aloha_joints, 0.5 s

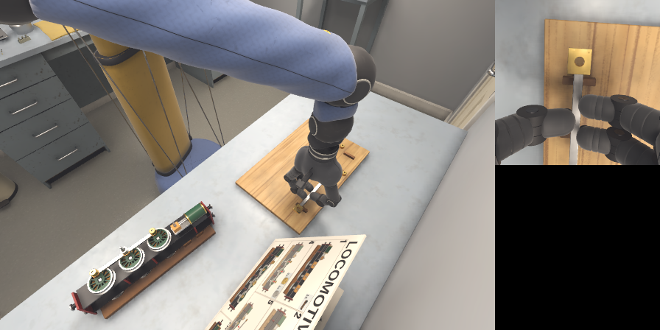R joints 87 48 -112 83 -65 0 -34, 817 -433 51, 1 1 -100, -94 35 -1, 1, tips 0 -13 159, 15 10 160, -15 10 160. Torso joints 923. Camera 819 -808 633, -27 55 -79, 92 39 -3
[1.514, 0.833, -1.954, 1.454, -1.130, 0.005, -0.586, 0.01, 0.000, -0.013, 0.159, 0.015, 0.010, 0.160, -0.015, 0.010, 0.160, 0.923]

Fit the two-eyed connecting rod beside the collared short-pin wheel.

[1.531, 0.851, -1.949, 1.479, -1.150, 0.006, -0.582, 0.00, 0.000, -0.004, 0.153, 0.015, 0.002, 0.156, -0.015, 0.003, 0.156, 0.923]
